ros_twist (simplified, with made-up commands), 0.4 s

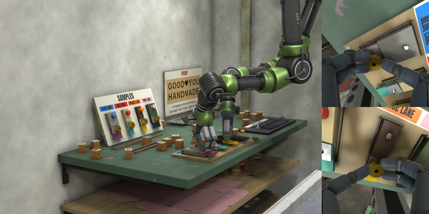R 279 265 35, 3 -6 -100, 42 -91 7, 17, tips 0 -17 128, 12 16 130, -12 17 130. L 279 445 34, -5 4 -100, 83 -55 -7, 15, tips 0 16 129, 12 -16 130, -12 -16 130. Base. Camera -493 1823 435, 56 -81 -16, -82 -57 -1

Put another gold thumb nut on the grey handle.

right_twist: {linear: {x: 0.001, y: 0.001, z: 0.009}, angular: {x: 0.01, y: 0.00, z: -0.95}}
right_gripper: {position: 0.015}
right_thumb: {thumb_x: 0.000, thumb_y: -0.019, thumb_z: 0.010}
right_index: {index_x: 0.000, index_y: 0.018, index_z: 0.009}
right_middle: {middle_x: 0.000, middle_y: 0.017, middle_z: 0.007}
left_twist: {linear: {x: -0.002, y: -0.001, z: 0.009}, angular: {x: 0.00, y: 0.00, z: -0.83}}
left_gripper: {position: 0.013}
left_thumb: {thumb_x: 0.000, thumb_y: 0.018, thumb_z: 0.009}
left_index: {index_x: 0.000, index_y: -0.017, index_z: 0.008}
left_middle: {middle_x: 0.000, middle_y: -0.016, middle_z: 0.009}
cmd_vel: {linear: {x: 0.000, y: 0.000}, angular: {z: 0.000}}
